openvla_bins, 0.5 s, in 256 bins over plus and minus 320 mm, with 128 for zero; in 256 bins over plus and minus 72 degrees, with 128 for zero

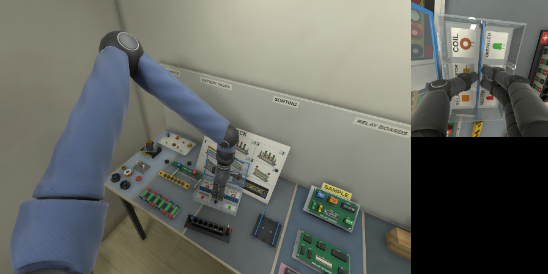R 71 273 926, -5 81 58, -37 53 -77, 4, tips 0 -14 176, 15 13 178, -15 12 177. Base. Camera 845, 1 -76 -65

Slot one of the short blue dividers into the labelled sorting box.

131 119 118 131 135 132 12 128 127 128 128 128 128 128 128 128 128 128 128
